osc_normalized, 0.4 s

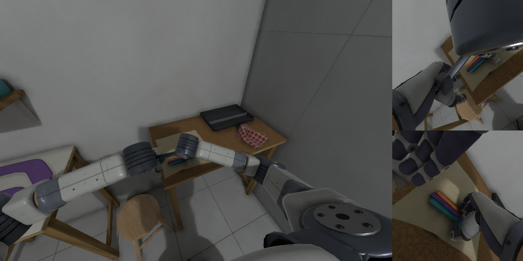R 534 -156 -2, -2 -21 -98, 100 2 -2, 26, tips 16 19 107, 16 75 107, 6 44 74, -10 40 66, -21 39 60. L 478 -24 61, 0 0 -100, -99 17 0, 44, tips 15 -17 124, 21 -77 125, 4 -76 125, -12 -77 122, -28 -79 109. Camera 128 -34 520, 71 -31 -63, -40 -92 0

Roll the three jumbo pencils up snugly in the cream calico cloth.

[-0.014, -0.034, 0.112, 0.013, -0.007, 0.000, 0.46, 0.000, 0.000, 0.000, 0.000, 0.000, 0.000, 0.000, 0.000, 0.000, 0.000, 0.000, 0.000, 0.000, 0.000, 0.000, 0.000, 0.000, 0.000, 0.000, 0.000, 0.000, 0.08, 0.000, 0.000, 0.000, 0.000, 0.000, 0.000, 0.000, 0.000, 0.000, 0.000, 0.000, 0.000, 0.000, 0.000, 0.000]
